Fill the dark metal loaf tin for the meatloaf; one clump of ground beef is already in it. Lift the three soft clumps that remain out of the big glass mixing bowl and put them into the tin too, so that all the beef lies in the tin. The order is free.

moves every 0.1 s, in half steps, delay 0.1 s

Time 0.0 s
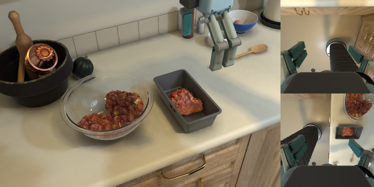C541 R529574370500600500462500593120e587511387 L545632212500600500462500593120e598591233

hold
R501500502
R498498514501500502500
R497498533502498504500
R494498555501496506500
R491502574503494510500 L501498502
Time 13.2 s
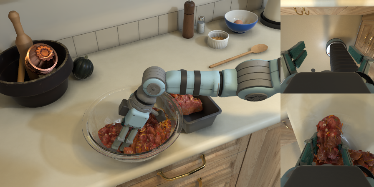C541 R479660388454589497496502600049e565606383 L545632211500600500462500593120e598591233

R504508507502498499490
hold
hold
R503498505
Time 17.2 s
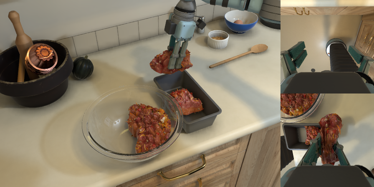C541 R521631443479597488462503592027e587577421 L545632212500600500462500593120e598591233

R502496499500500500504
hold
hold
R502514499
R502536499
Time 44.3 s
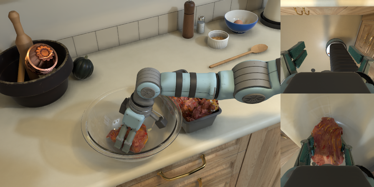C541 R484661389469595507538505593062e562603378 L545632211500600500462500593120e598591233

R500502500500500500490
R500502500500500500490
R501500502500500500490
R501500502500500500490
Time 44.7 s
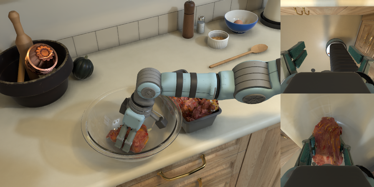C541 R484661389468595507538506593057e562604378 L545632211500600500462500593120e598591233

R501500502499500498490
R501502502499500498490
R500502500500500500490
R500502500500500500490
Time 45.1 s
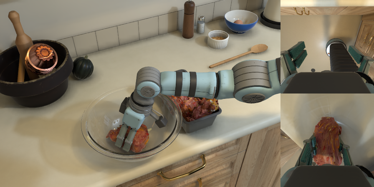C541 R484661389469595506538506592053e561603378 L545632211500600500462500593120e598591233

R500500500500500500490
R500490500
R501478502
R501464502500500500490
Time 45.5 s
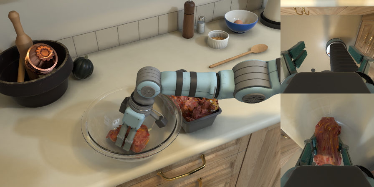C541 R484660389469595507538506592050e562603379 L545632212500600500462500593120e598591233

R502448499499500498500
R504428498496504497490
R505406502494512496490
R509394504491522496490
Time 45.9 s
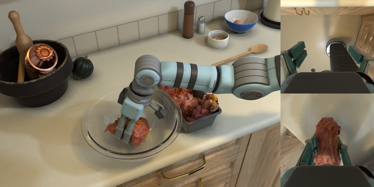C541 R484650389469595506539507592046e561602381 L544632212500600500462500593120e598591233

R516394510488528495490
R535412525486532494490
R558434542486534494500
R577464559487532493500
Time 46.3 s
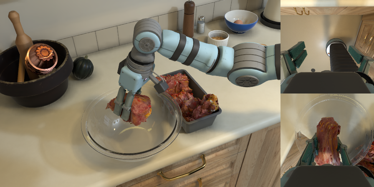C541 R488629392473596504556512582043e560595385 L544632211500600500462500593120e598591233

R588488567488530490500
R592498570491530487500
R594500569494530480490
R592500565499530476500
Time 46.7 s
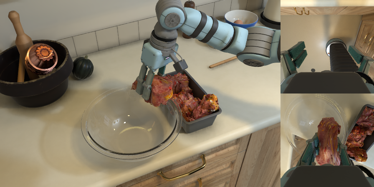C541 R505625405478597503574515566042e572594404 L545632212500600500462500593120e598591233

R588500563502530472490
R582502559506528472490
R578506556508528471490
R564506546509522478500
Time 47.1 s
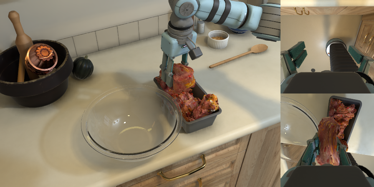C541 R523626418496600507587500549040e583585417 L545632212500600500462500593120e598591233

R550504535508516485500
R527500518504508491500
hold
hold
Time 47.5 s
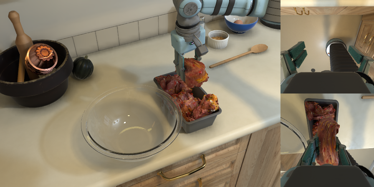C541 R533628426509599512592487538038e587578421 L545632212500600500462500593120e598591233

hold
R502498499
R503500501500500500490
R501514502
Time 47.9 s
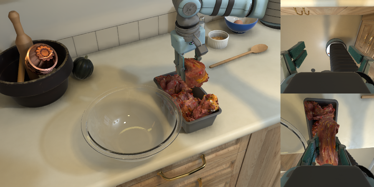C541 R533628426510599512592487538038e587579421 L544632212500600500462500593120e598591233

R498532501502500499500
R496552502504500500500
R495564503505500502500
R495558503505500504500
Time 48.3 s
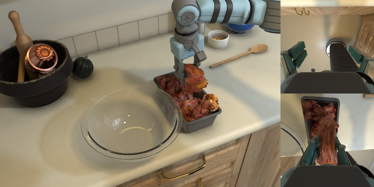C541 R532635426510599513592486537036e586584420 L545632212500600500462500593120e598591233

R496550502504500507500
R497538499501498506500
R500532500500498504500
R500532500
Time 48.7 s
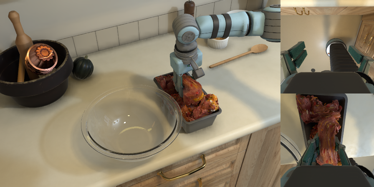C541 R532646427507599516592488537036e588589419 L545632211500600500462500593120e598591233

R499538503499500503500
R497540504
R497542504498500501512
hold
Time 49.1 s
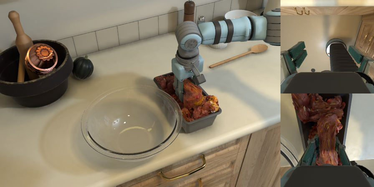C541 R532651426505599516592489537037e588592419 L545632211500600500462499593120e598591233

R496520505
R497508504
hold
hold
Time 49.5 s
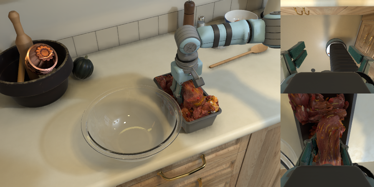C541 R531654427504599515592490537048e589593418 L545632212500600500462500593120e598591233

hold
R500490500501500497497
R500470500501500497496
R498446496498500496509
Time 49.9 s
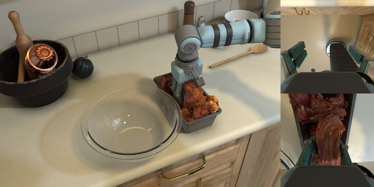C541 R531653427504599516592490537048e589592418 L545632211500600500462500593120e598591233

R499424494495502496503
R503416492495512496500
R503418492495524498500
R501430484495532503500
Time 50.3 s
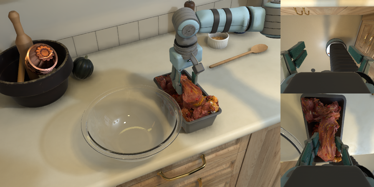C541 R531639426507599514593489535049e587586420 L545632212500600500462500593120e598591233

R496450471494536505503
R491474448495536507500
R488492432494534510500
R488500423494532514500
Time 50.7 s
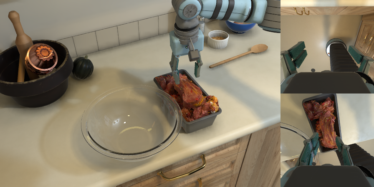C541 R530628419505599509599494511052e585583419 L545632212500600500462500593120e598591233

R488502423494532514503
R488502423492532515500
R486502424491532518500
R486502429491530518500
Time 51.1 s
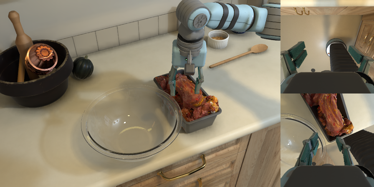C541 R527628403496600506599505487055e584587418 L545632211500600500462500593120e598591233

R485500427490530521503
R485500431489528522500
R485500431489528522500
R485500431489528522500
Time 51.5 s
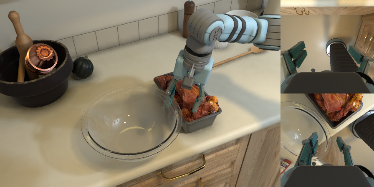C541 R524628388482598503592518465058e583593414 L545632212500600500462500593120e598591233

R486500433489526522500
R488500441490522516500
R492500454492518511500
R495500473496510506500
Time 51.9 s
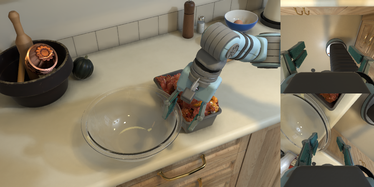C541 R521628375468595502580528447058e580604406 L545632212500600500462500593120e598591233

hold
R499500498
R500500500498500501500
hold
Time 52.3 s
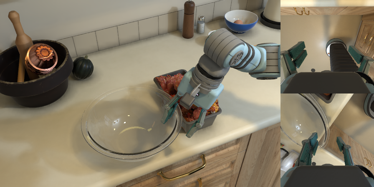C541 R520628371466594502577529443058e579607402 L545632211500600500462500593120e598591233

hold
R498520501504500503500
R495542503505500504495
R492548502505500504500
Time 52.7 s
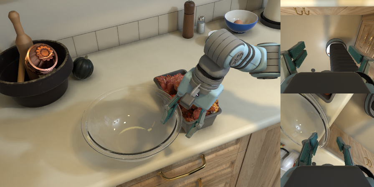C541 R520630372465594502576530443058e580608403 L545632212500600500462500593120e598591233

R490544503505500504491
R487538502505500504500
R487534502504502503495
R487532502502502504500
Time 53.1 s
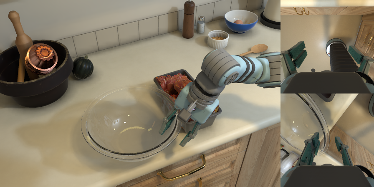C541 R518640372462592505576534444048e583614400 L545632212500600500462500593120e598591233

R489530501502500504500
R495518503
hold
hold
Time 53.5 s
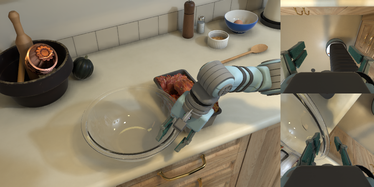C541 R515645372461592506575535444044e584617398 L545632212500600500462500593120e598591233

R500500500500500500460
R500500500500500500460
R500500500500500500460
R500498500500500500465
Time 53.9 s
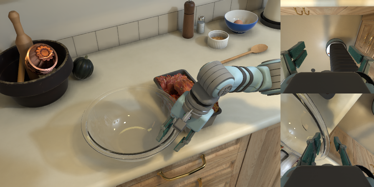C541 R515646373461592506575535444035e585617398 L545632212500600500462500593120e598591233

R502500499
hold
hold
hold
R490500512502502499500
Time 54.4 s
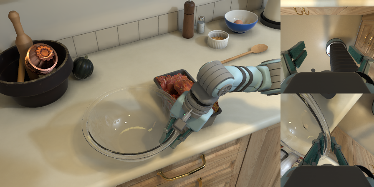C541 R515645373461592506575536445019e584617398 L545632211500600500462500593120e598591233

R479500524505504497500
R466500535507504496500
R463502537
R462502540504502500500
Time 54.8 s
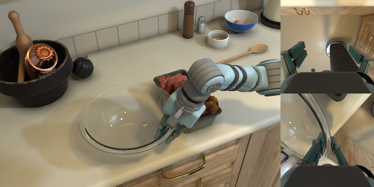C541 R511645377464593509576535445019e582616396 L545632211500600500462500593120e598591233

R465500541504502500500
R463500542504502500500
R465498538
R463498537
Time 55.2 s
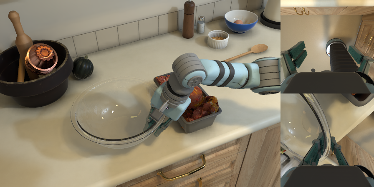C541 R503646385465593512576536446018e578613395 L545632211500600500462500593120e598591233

R465498536503502501500
R466500535
R473498527503502501526
R485496514
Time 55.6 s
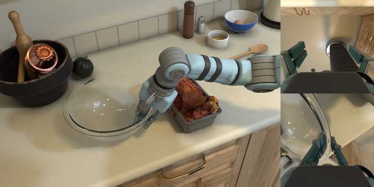C541 R496646392465593512576535446018e574610394 L545632212500600500462500593120e598591233

hold
R500498500501502502500
R502500499
hold
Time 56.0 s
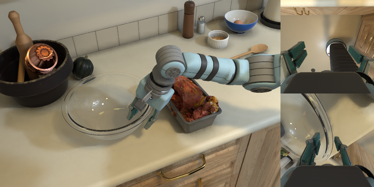C541 R495645393465593513575536445044e572609393 L545632212500600500462500593120e598591233

hold
hold
R507482496
R513460495498500501505
R515440494496498500500
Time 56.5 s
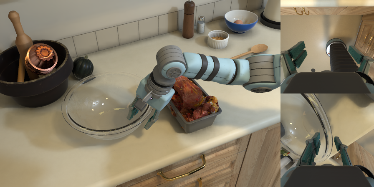C541 R495644393465593513575537445044e573609393 L545632212500600500462500593120e598591233

R516426496496498500510
R525414492494498501500
R535418489494500501505
R536434491494500501500
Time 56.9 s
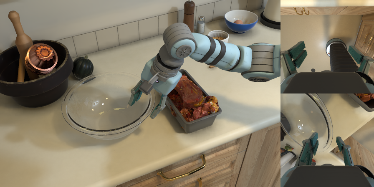C541 R499629391463592510575536445056e573603399 L545632212500600500462500593120e598591233

R529456494496498500500
R516478496
hold
R500500500
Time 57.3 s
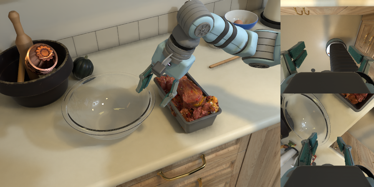C541 R505618390461592508575536445060e574598404 L545632212500600500462500593120e598591233

hold
hold
hold
hold
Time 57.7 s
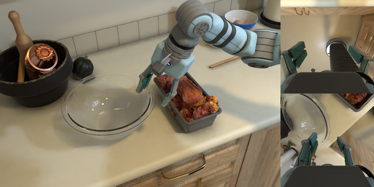C541 R505619390462592507575535444060e574598404 L545632212500600500462500593120e598591233

hold
hold
hold
hold
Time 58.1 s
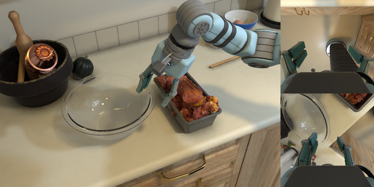C541 R505619390462592507575535444060e574598404 L545632212500600500462500593120e598591233

hold
hold
hold
hold
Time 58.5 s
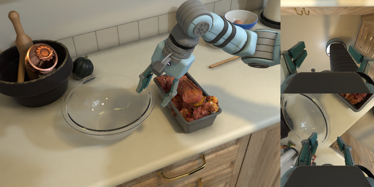C541 R505619390462592507575535444060e574598404 L545632212500600500462500593120e598591233

done
